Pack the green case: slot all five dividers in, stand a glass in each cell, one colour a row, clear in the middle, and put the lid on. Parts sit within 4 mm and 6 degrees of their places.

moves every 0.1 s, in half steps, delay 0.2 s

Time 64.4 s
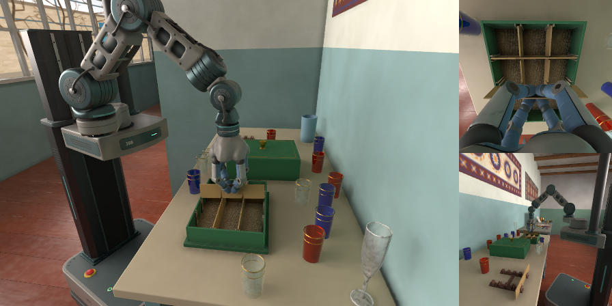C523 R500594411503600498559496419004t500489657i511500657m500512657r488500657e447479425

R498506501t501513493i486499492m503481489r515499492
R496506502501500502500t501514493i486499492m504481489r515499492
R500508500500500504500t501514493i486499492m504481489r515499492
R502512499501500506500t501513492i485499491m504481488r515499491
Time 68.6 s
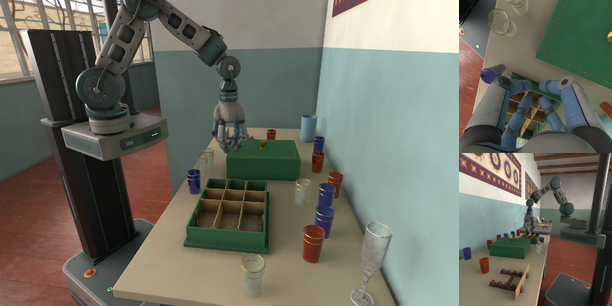C523 R499580460500600497589498454028t500476658i523500658m500523657r477500658e444470449

R497500613500470500500e512510552
R497502613500470500500
R498502610502470499500
R499504612503470501500
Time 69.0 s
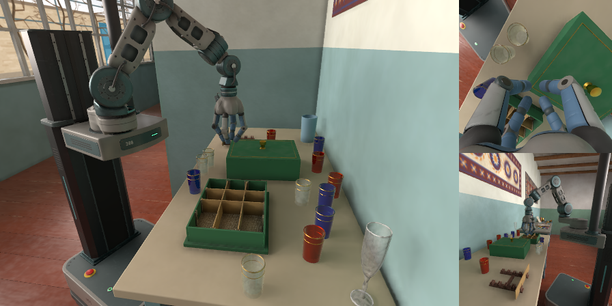C523 R499580484500600498597499474028t500476658i523500658m500523657r477500658e447471460

R499504612501470502500
R498504610500470500500
R499504612502470499500
R496504611503470501500
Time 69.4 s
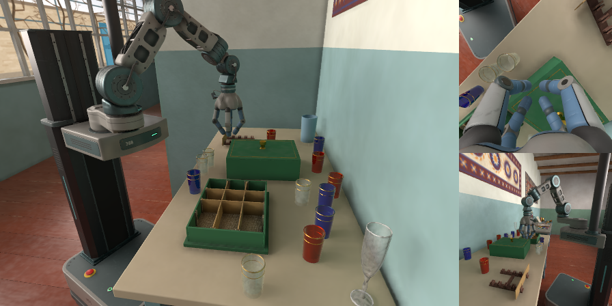C523 R498581507500600498600500496028t500476658i523500658m500523657r477500658e452474473

R496504611503470501500
R499506612502470499500
R499506612502470499500
R498506610500470500500e515536574
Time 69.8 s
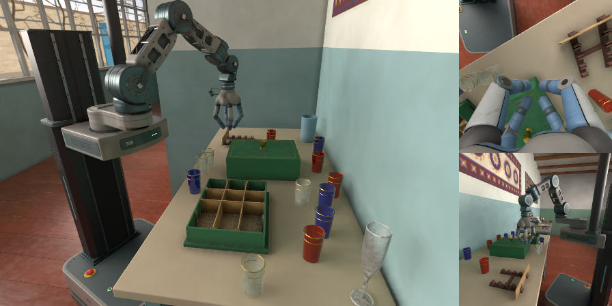C523 R498582531500600499598501518028t500476658i523500658m500523657r477500658e456478487

R496508611500470500500e514542577
R498510610502472499500
R498512606502472499500
R497514597502474499500
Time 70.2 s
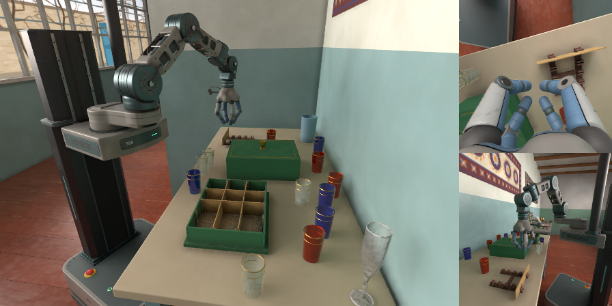C523 R497583554500600499592501539028t500476658i523500658m500523657r477500658e459486503

R499514578502478499500
R500516555502486499500
R499514532502492499500
hold
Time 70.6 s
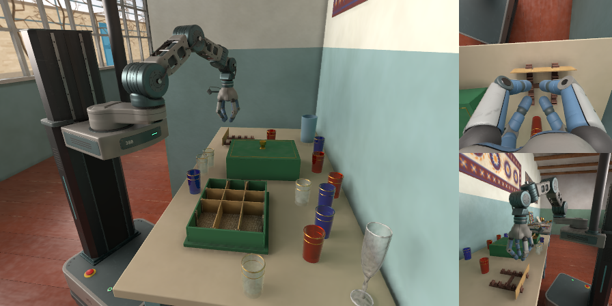C523 R497586575500600499583501556028t500476658i523500658m500523657r477500658e462493518

R499502503
hold
hold
R491518500
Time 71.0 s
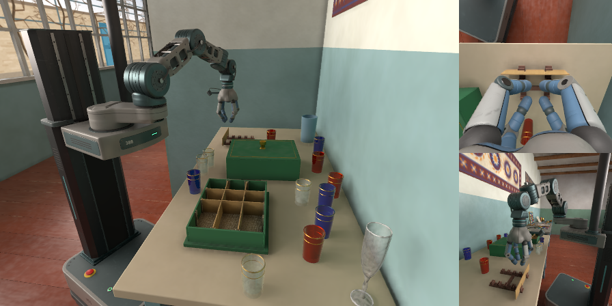C523 R497588579500600500581500559028t500476658i523500658m500523657r477500658e462496522

R480540501
R479560502
R484566504
R492560502
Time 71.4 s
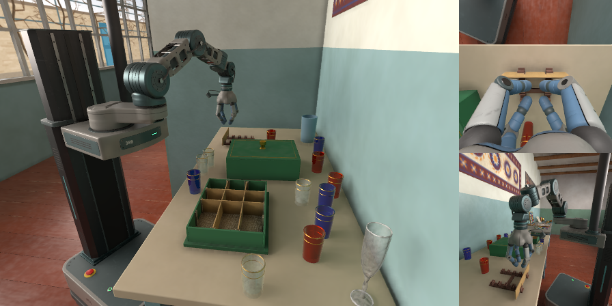C523 R495592579500600500581500558028t500476658i523500658m500523657r477500658e462497523

R497550499
R499538498
R500528500
R500516500
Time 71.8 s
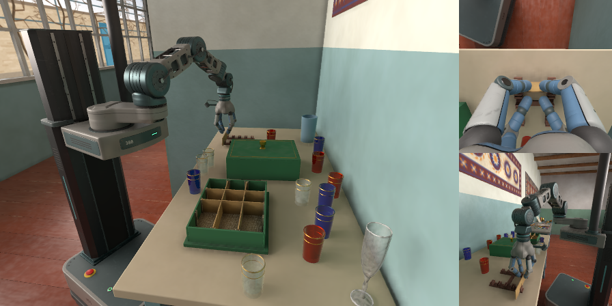C523 R493604579500600500581500558028t500476658i523500658m500523657r477500658e462503526

hold
hold
hold
Rt500505500i495500500m500495500r505500500
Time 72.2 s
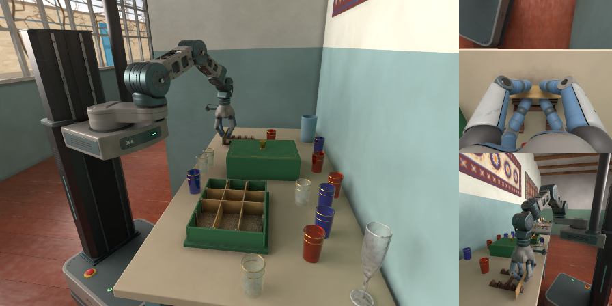C523 R493608580500600500581500558028t500476658i523500658m500523657r477500658e463505527

hold
Rt500505500i495500500m500495500r505500500
Rt500505500i495500500m500495500r505500500
Rt500505500i495500500m500495500r505500500
Rt500505500i495500500m500495500r505500500
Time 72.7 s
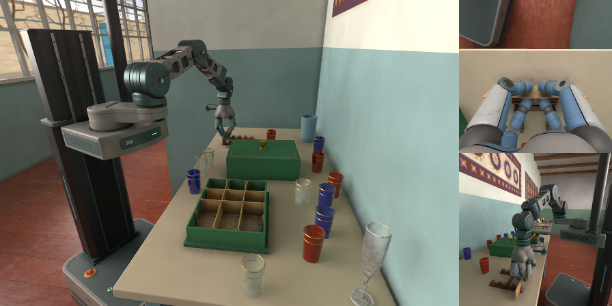C523 R493608579500600500581500558019t500481658i519500658m500519657r481500658e463505526

Rt500506500i495500500m500495500r506500500
Rt500504500i494500500m500495500r506500500
Rt500503498i496500498m500497498r504500498
Rt500507496i490500494m500490494r510500494
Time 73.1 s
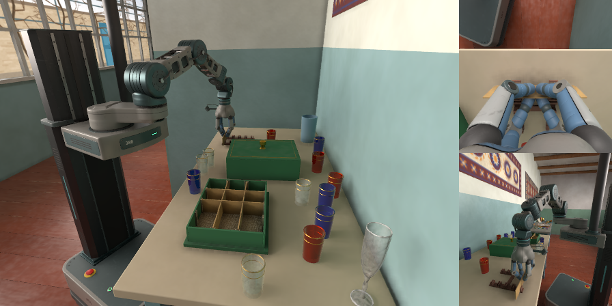C523 R493608579500600500581500558009t500487658i514500658m500514658r486500658e463505526

Rt500511493i484500490m500484490r517500489
Rt500512493i482500489m500482489r519500488
R500486500i483500490m500483490r518500489
R500464500
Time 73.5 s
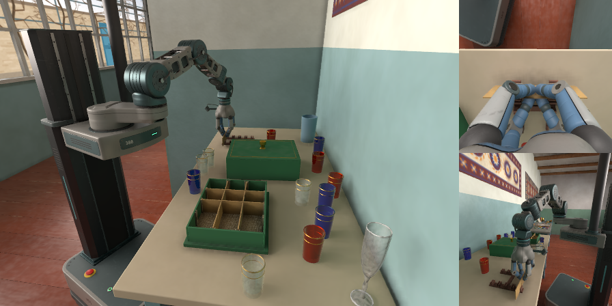C523 R493608579500600500581500558005t500488657i512500657m500512657r488500658e463505526

R501438488500502500500r517500490
R500420466500504500500e489452454
R502416440500508500500
R501426418500512500500
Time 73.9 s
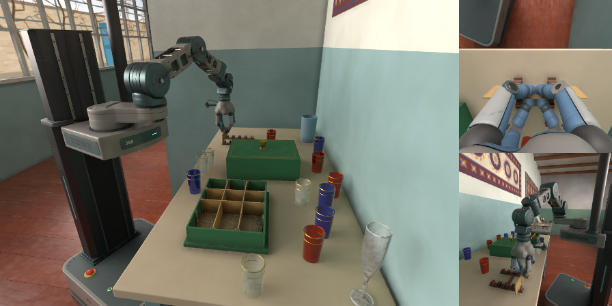C523 R493602579500600500581500558004t500489657i512500657m500512657r489500657e462501524

R503444403500516500500
R502460394498520501500
R504472389498524501500
R503484387498524501500
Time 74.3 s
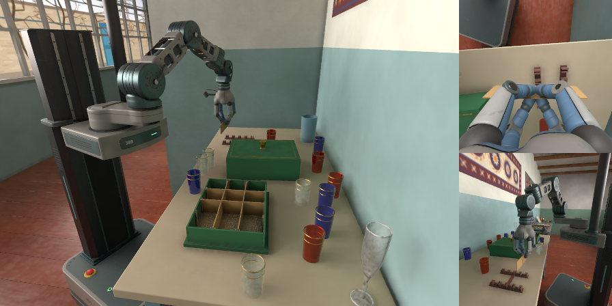C523 R493586563501600501586499551004t500489657i512500657m500512657r488500657e458488509

R502492385498526501500
R502498385500528500500
R504500384500530500500
R504500384500532500500
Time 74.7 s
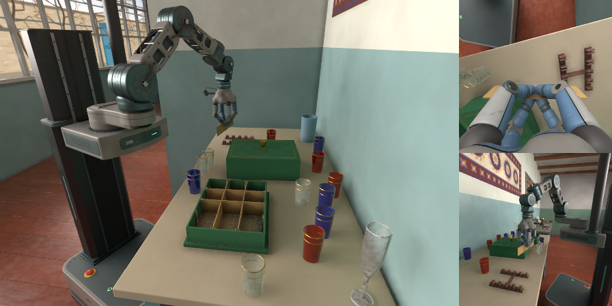C523 R494582540501600500594499535004t500489657i512500657m500512657r489500657e455480492

R504500384500532500500
R502500385500532500500
R502498385500534500500e479490432
R504498384500534500500
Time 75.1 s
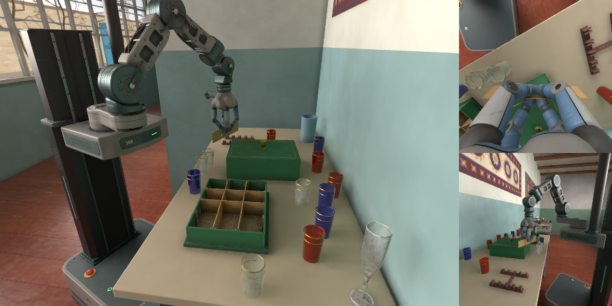C523 R495582515502600500599498513004t500489657i512500657m500512657r489500657e451474476

R504500384498534501500
R504500384499534498500
R502500385499536498500
R502498385500536500500
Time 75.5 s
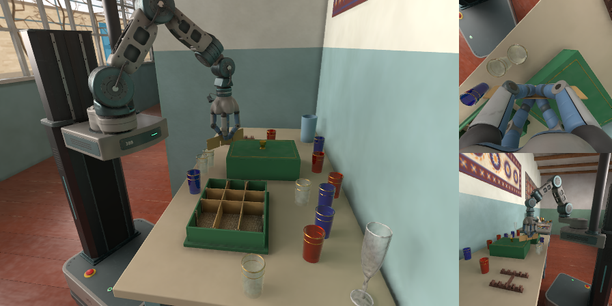C523 R495582491502600500599498489004t500489657i512500657m500512657r489500657e446472462

R504500384500534500500
R504500384500532500500
R502500385499532498500
R502500385499532498500
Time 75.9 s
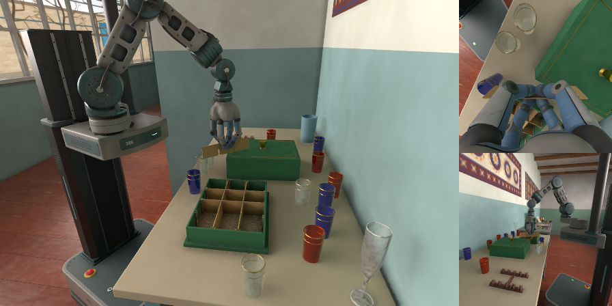C523 R496582467503600500593498464004t500489657i512500657m500512657r489500657e443470451

R504500384500532500500
R504500384500530500500
R504502384499528498500
R503504387499526498500e496518450
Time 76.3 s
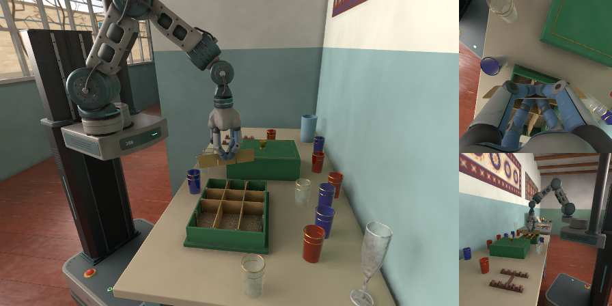C523 R496582443503600500582497443004t500489657i512500657m500512657r489500657e440470440

R503508387500524500500
R502512385502522499500
R503518392501520497500
R503526403499516498500
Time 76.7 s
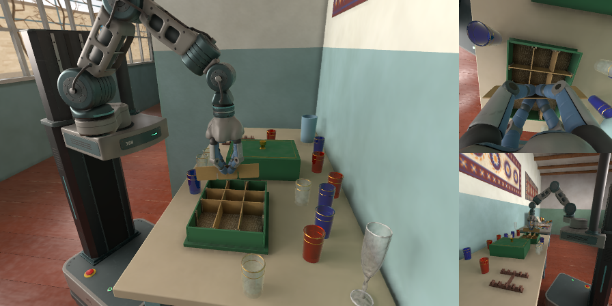C523 R497583419503600499570497428004t500489657i512500657m500512657r489500657e440473429

R503530426500512500500
R502534453
R501528477497502499500
hold
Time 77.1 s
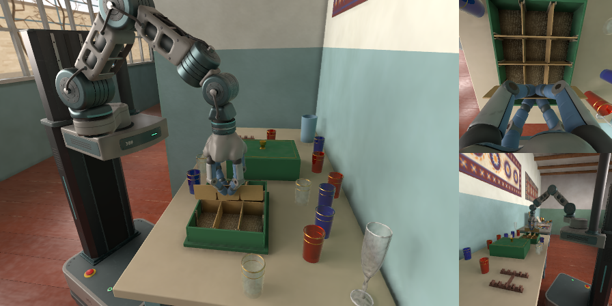C523 R498588398503600500560498420004t500489657i512500657m500512657r489500657e443479419

R500502500
R498498501500500500500
hold
R500500500
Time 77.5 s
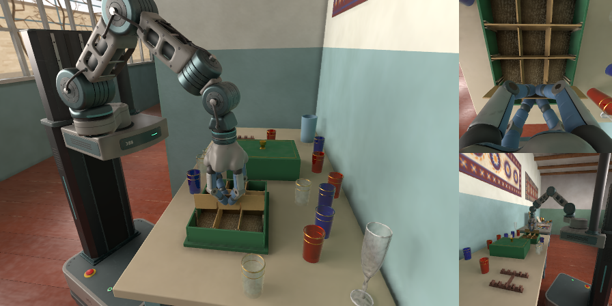C523 R498592395504600499560497420004t500489657i512500657m500512657r489500657e444481417

hold
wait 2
R501508502
R501518502
R501518502
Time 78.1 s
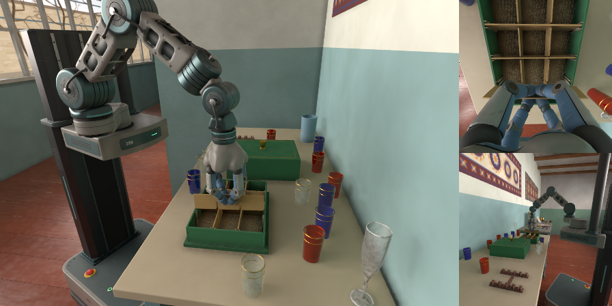C523 R498592395504600499560497420004t500489657i512500657m500512657r489500657e444481417

R500514500
R497510499t500510494m500484491r518500489
R496508500
R498506501501500502500
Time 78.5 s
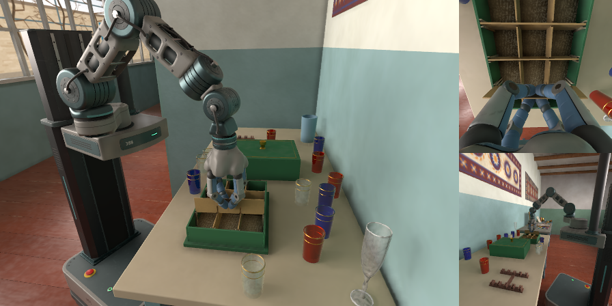C523 R498596395504600499560497420004t500489657i512500657m500512657r489500657e446483417

R500506500499500503500
R502512499500500504500
R503516501501500506500
R502520499
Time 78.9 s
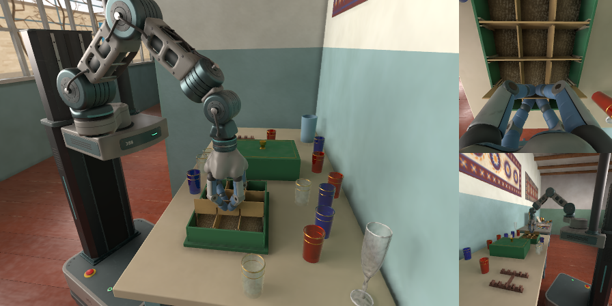C523 R498597395502600499560498420004t500489657i512500657m500512657r489500657e447484417

R500524500
R500524500
R500524500
R500524500
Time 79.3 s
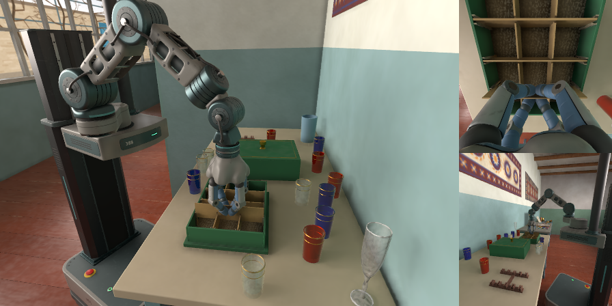C523 R498601395500600500560500420004t500489656i512500657m500512657r489500657e450486416

R500524500
R500520500
R501514502
R501508502
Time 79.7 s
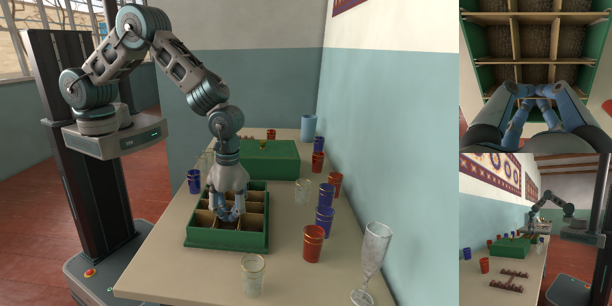C523 R498606395500600500560500420004t500489656i511500657m500512657r489500657e452489415

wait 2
Rt500505498i491500496m500492496r509500495
Rt500500501i501500500m500501500r501500500
Rt500498500i502500500m500502500r498500500
Rt500496500i504500500m500504500r496500500
R500504500t500490500i510500500m500510500r489500500
Rt500488500i512500500m500512500r488500500
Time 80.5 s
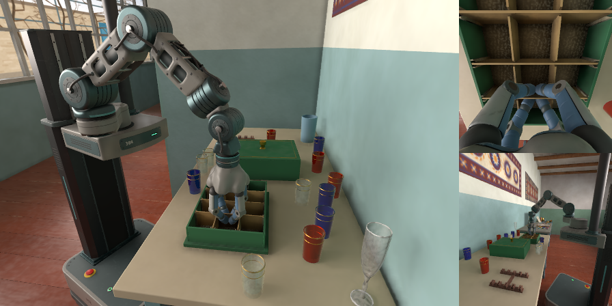C523 R498607395500600500560500420007t500487657i513500657m500513657r487500658e452490415

Rt500491500i512500500m500513501
Rt500491502i513500502m500514503r490500501
Rt500491503i514500503m500514504r490500502
Ri512500504m500512504r493500502
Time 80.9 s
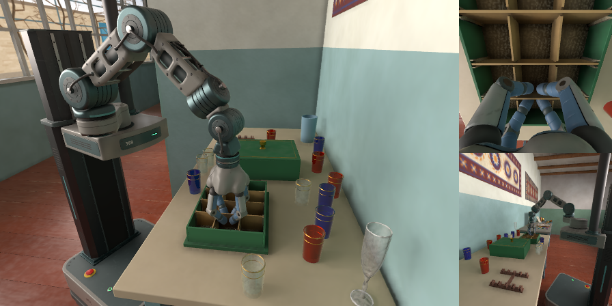C523 R498607395500600500560500420016t500481655i517500654m500517654r481500655e452490415

Rt500500501i500500501m500500501r503500500
Rt500505498i492500498m500492498r510500497
Rt500509496i486500494m500486494r516500493
Ri488500495m500488495r513500494
